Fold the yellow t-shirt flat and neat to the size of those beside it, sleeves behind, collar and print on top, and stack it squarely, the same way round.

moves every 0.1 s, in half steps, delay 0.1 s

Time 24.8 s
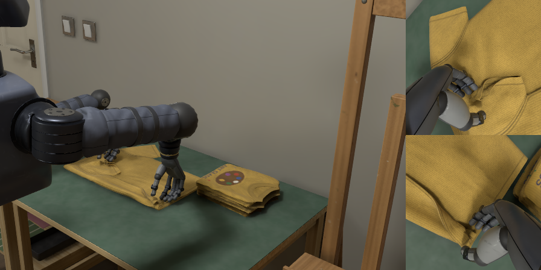C522 R473701624464582455552558563041t515519624i521575625m504575625r488576622l472577609e492612559 L418701692470588464444453432041t515481624i521425626m504425625r488425622l472423610e360650640

hold
hold
L500498500
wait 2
R492494506506500496500 L498500499503500497500
R481490513514500490500 L497500497508500494500
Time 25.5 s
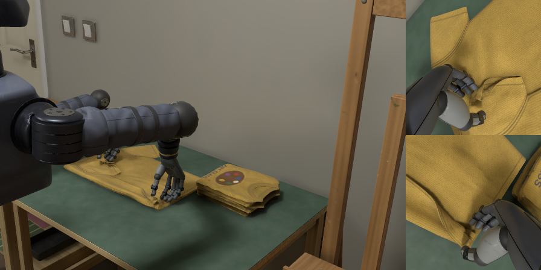C522 R473701624464582456553557563041t515519624i521575625m504575625r488576622l472577609e492611559 L418701692470588464444453432041t515481624i521425626m504425625r488425622l472423610e359650640

R476488515517500487500 L496500494511500493500
R476488515517500487500 L497498495509500490500
R478490516517500487500e499488502 L497500497509500490500
R480494515517500487500e500498500 L499500497509500492500
R480496515517500487500e501504498 L499500496509500492500
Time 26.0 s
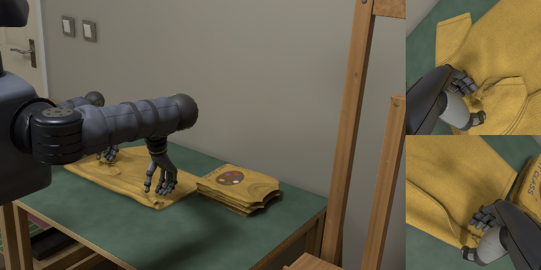C522 R468699629475592470558539571041t515519624i521575625m504575625r488576622l472577609e492607559 L417701692477593473440464428041t515481624i521425626m504425625r488425622l472423610e352655638

R480496515518500485500e497506503 L499500496511500491500
R479496514518500485500e497512501 L497502497511500491500
R481496513517500487500e497512501 L499500497509500490500
R484500511517500487500 L499502497509500492500
R484502511517500487500 L499502497511500491500
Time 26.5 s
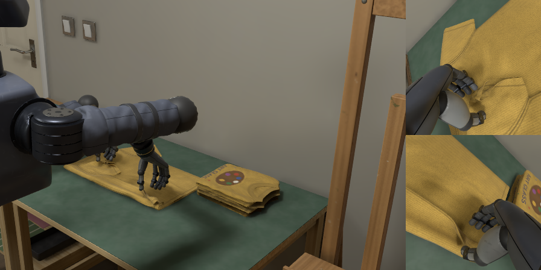C522 R463698634488598486562519576041t515519624i521575625m504575625r488576622l472577609e491609560 L418701691485597482438477425041t515481624i521425626m504425625r488425622l472423610e345659635

R485506512515500488500 L499502497512500489500
R485508512512500489500 L498504499512500489500
R485512512512500489500 L498506499512500489500
R487514513512500489500 L499506497512500489500
R488516511512500489500 L499506497512500489500
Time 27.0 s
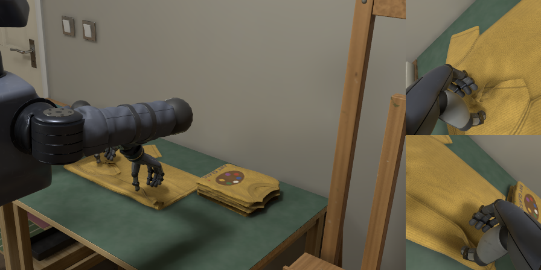C522 R459701638500600500563500577041t515519624i521575625m504575625r488576622l472577609e487612563 L418703691495600495436493423041t515481624i521425626m504425625r488425622l472423610e339663630

R488514511512500489500 L500506500514500490500
R493512508512500489500 L500504500512500489500
R496508505512500489500 L500502500511500491500
R502504501508500494500 L501502503509500492500
R507502498 L505500504506500496500
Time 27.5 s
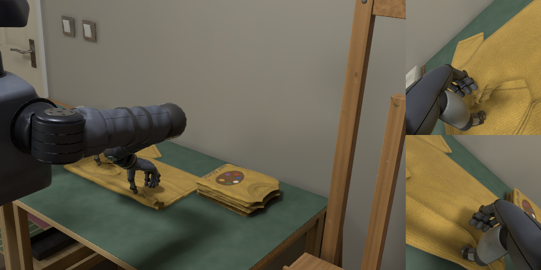C522 R457703641508599510563487577041t515519624i521575625m504575625r488576622l472577609e484616565 L418704692504600505436506423041t515481624i521425626m504425625r488425622l472423610e334666626

R515502494 L506500506503500497500
R520500490 L510500509503500497500
R525498487 L510500514503500497500
R526500485 L510500514503500499500
R526500485 L510500514503500499500
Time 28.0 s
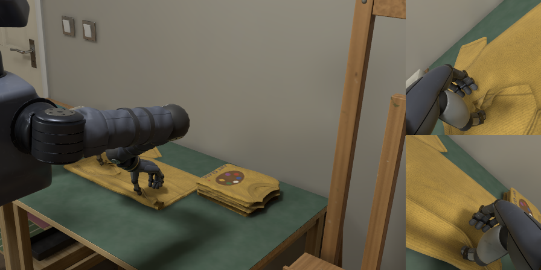C522 R463704638508599510563487577041t515519624i521575625m504575625r488576622l472577609e488615562 L420704695507599508436511424041t515481624i521425626m504425625r488425622l472423610e336666627

R526500485 L510500514505500497500
R525500487 L508498513
R525502489 L509498511
R525502489 L509500511501500498500
R525502489 L511502512
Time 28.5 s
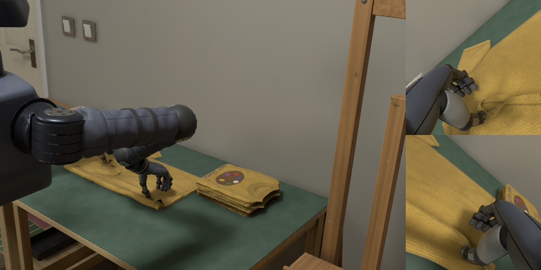C522 R470704635508599510563487577041t515519624i521575625m504575625r488576622l472577609e492614558 L423704699508599511437514424041t515481624i521425626m504425625r488425622l472423610e339665628

R525500489 L508500513
R524500491 L509500511
R524500491 L509500511
R525502494 L509500511
R523500495 L508502513
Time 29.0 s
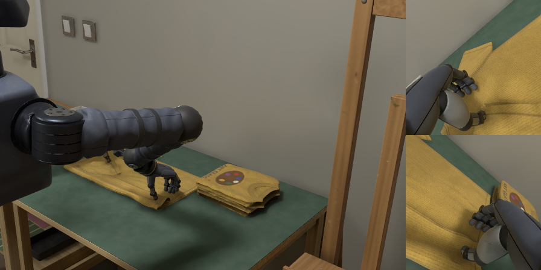C522 R477704632508599510563487577041t515519624i521575625m504575625r488576622l472577609e495613554 L425704702509599511437514424041t515481624i521425626m504425625r488425622l472423610e343664630

R522500497 L509500511
R522500497 L509498511
R522500499 L509500511
R521498501 L508500513
R521500501 L508498513
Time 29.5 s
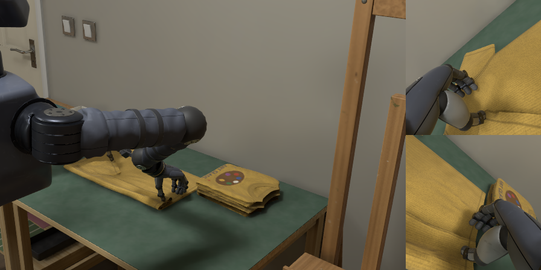C522 R482704632508599510563487577041t515519624i521575625m504575625r488576622l472577609e497612551 L428704705509599511437514424041t515481624i521425626m504425625r488425622l472423610e347662631

R521500501 L509500511
R520500502 L509500511
R514500502 L508498509
hold
hold
